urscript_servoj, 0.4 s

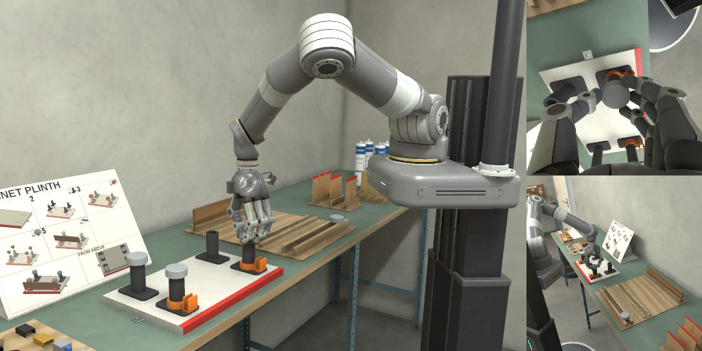R joints -45 64 -68 124 59 69 143, 481 -79 113, -1 2 -100, -60 80 2, 43, tips 0 -31 176, 30 21 176, 0 35 178, -30 21 176. Torso joints 917. Base. Camera 512 1193 535, -5 -98 -20, -100 5 1
servoj([-0.7826, 1.1167, -1.1819, 2.1701, 1.0271, 1.2127, 2.4972])
rq_move(182)
set_thumb([0.000, -0.031, 0.176])
set_index([0.030, 0.021, 0.176])
set_middle([0.000, 0.035, 0.178])
set_ring([-0.030, 0.021, 0.176])
set_torso([0.917])
set_base([0.000, 0.000, 0.0000])

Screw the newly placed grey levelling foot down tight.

servoj([-0.7581, 1.0518, -1.1312, 2.1714, 1.0003, 1.1259, 2.1772])
rq_move(167)
set_thumb([0.000, -0.037, 0.176])
set_index([0.030, 0.027, 0.176])
set_middle([0.000, 0.040, 0.178])
set_ring([-0.030, 0.027, 0.176])
set_base([0.000, 0.000, 0.0002])
